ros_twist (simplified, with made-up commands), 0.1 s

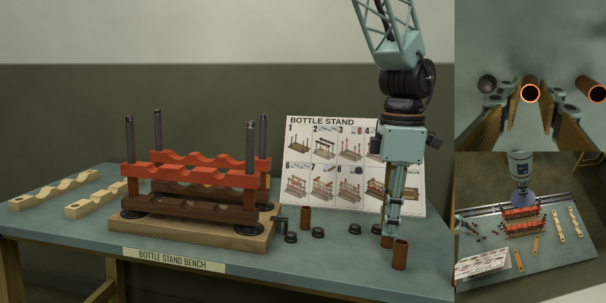R 756 -594 60, 0 0 -100, -100 0 0, 27. Base. Camera -90 -447 412, 93 28 -23, 29 -96 0

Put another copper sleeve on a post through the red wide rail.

twist: {linear: {x: 0.000, y: 0.000, z: 0.035}, angular: {x: 0.00, y: 0.00, z: 0.00}}
gripper: {position: 0.018}
cmd_vel: {linear: {x: 0.000, y: 0.000}, angular: {z: 0.00}}
